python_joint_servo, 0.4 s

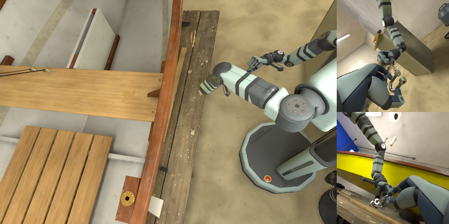R joints 42 21 66 47 -70 -46 -68, 433 -2 834, -1 93 -36, 37 33 87, 0, tips 12 32 105, 14 45 106, 5 37 56, -8 35 50. L joints 85 7 -4 68 -69 -12 -78, 455 56 798, 1 -42 -91, -1 91 -42, 14, tips 14 -20 91, 14 -57 91, 6 -37 53, -9 -35 47. Torso joints 777. Camera 6 592 1917, 43 -8 -90, -55 -81 -19
right.servo_j([0.734, 0.371, 1.147, 0.826, -1.225, -0.810, -1.178])
right.gripper.move(0.000)
right.move_thumb(0.012, 0.032, 0.105)
right.move_index(0.014, 0.045, 0.106)
right.move_middle(0.005, 0.037, 0.056)
right.move_ring(-0.008, 0.035, 0.050)
left.servo_j([1.481, 0.128, -0.075, 1.195, -1.199, -0.201, -1.367])
left.gripper.move(0.014)
left.move_thumb(0.014, -0.020, 0.091)
left.move_index(0.014, -0.057, 0.091)
left.move_middle(0.006, -0.037, 0.053)
left.move_ring(-0.009, -0.035, 0.047)
torso.move(0.777)

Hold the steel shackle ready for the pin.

right.servo_j([0.718, 0.341, 1.167, 0.791, -1.213, -0.821, -1.182])
right.move_thumb(0.014, 0.038, 0.103)
right.move_index(0.014, 0.039, 0.104)
right.move_middle(0.005, 0.037, 0.057)
left.gripper.move(0.000)
left.move_thumb(0.015, -0.029, 0.088)
left.move_index(0.016, -0.047, 0.087)
